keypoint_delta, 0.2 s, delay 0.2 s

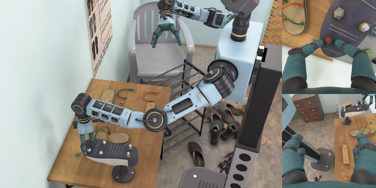R 126 923 1420, -1 51 -86, -97 19 13, 112, tips 19 -66 131, 19 66 131, -19 66 131, -19 -66 131. L -234 1154 992, 0 100 0, 23 0 -97, 23, tips 18 20 131, 19 -20 131, -19 -77 125, -19 75 126. Base. Camera 1341, 0 66 75, 100 0 0

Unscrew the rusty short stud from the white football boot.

R500500500 L502489514471500507528500492i500500500m500491494r500511493 B500500500
